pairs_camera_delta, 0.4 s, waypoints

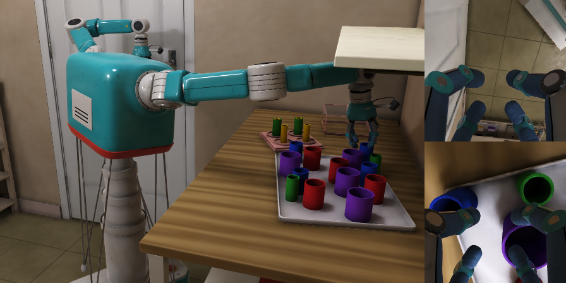R 445 0 1172, 18 92 34, -90 29 -32, 41, tips 0 -27 123, 28 0 123, 0 27 123, -28 0 123. L -321 -314 1833, -1 94 33, 59 27 -76, 31, tips 0 23 123, 22 0 123, 0 -22 123, -22 0 123. Base. Camera 474, 1 -94 -33

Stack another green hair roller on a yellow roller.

R: position x=+20 y=+19 z=-44 rotation rx=+0.0 ry=+4.6 rz=-1.2 grip=-1 index index_x=+0 index_y=+0 index_z=+0 middle middle_x=+0 middle_y=+0 middle_z=+0 ring ring_x=+1 ring_y=+0 ring_z=+0 | L: position x=+0 y=+0 z=+0 rotation rx=+0.1 ry=+0.1 rz=-0.3 grip=+1 thumb thumb_x=+0 thumb_y=+0 thumb_z=+0 index index_x=+1 index_y=+0 index_z=+0 middle middle_x=+0 middle_y=-1 middle_z=+0 ring ring_x=-1 ring_y=+0 ring_z=+0 | base forward=+0 left=+0 turn_left=+0.0
